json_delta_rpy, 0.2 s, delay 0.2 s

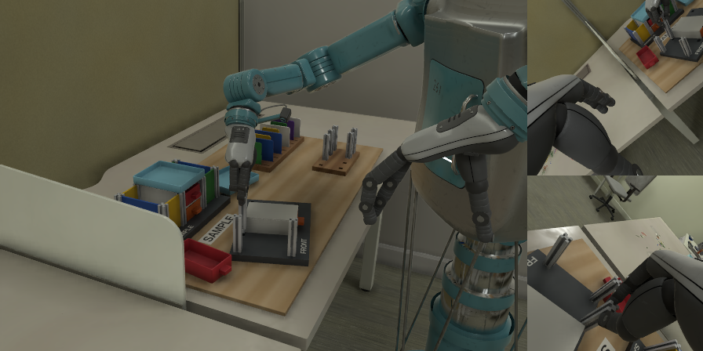R 503 -42 857, 2 8 -100, 24 97 8, 1, tips 15 35 123, 16 57 125, 7 45 63. L 329 362 1022, 0 0 -100, -87 50 0, 96, tips 15 12 123, 21 -106 124, 4 -106 125. Base. Camera 561 808 1278, -11 -91 -40, -99 11 2

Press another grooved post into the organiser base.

{"right": {"position": {"x": 0.2, "y": -0.2, "z": -2.3}, "grip": 0.00}}
